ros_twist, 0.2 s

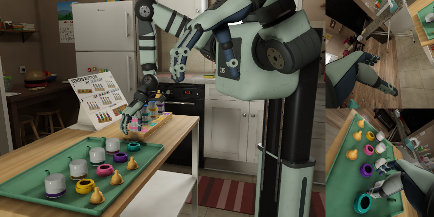R 402 -247 109, 0 0 -100, 92 39 0, 49, tips 12 8 105, 20 70 105, 6 70 105, -8 34 55. L 387 408 395, 0 0 -100, -100 0 0, 81, tips 13 10 103, 18 -89 104, 3 -90 105, -11 -90 102. Base. Camera 571 820 442, -26 -94 -23, -96 27 -1

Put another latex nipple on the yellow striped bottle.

right_twist: {linear: {x: 0.049, y: 0.220, z: -0.077}, angular: {x: -0.01, y: 0.01, z: 0.51}}
right_gripper: {position: 0.049}
right_thumb: {thumb_x: 0.000, thumb_y: 0.000, thumb_z: 0.000}
right_index: {index_x: 0.000, index_y: 0.000, index_z: 0.000}
right_middle: {middle_x: 0.000, middle_y: 0.000, middle_z: 0.000}
right_ring: {ring_x: 0.000, ring_y: 0.000, ring_z: 0.000}
left_twist: {linear: {x: 0.000, y: 0.002, z: -0.001}, angular: {x: 0.00, y: 0.00, z: 0.00}}
left_gripper: {position: 0.081}
left_thumb: {thumb_x: 0.000, thumb_y: 0.000, thumb_z: 0.000}
left_index: {index_x: 0.000, index_y: 0.000, index_z: 0.000}
left_middle: {middle_x: 0.000, middle_y: 0.000, middle_z: 0.000}
left_ring: {ring_x: 0.000, ring_y: 0.000, ring_z: 0.000}
cmd_vel: {linear: {x: 0.000, y: 0.000}, angular: {z: 0.00}}
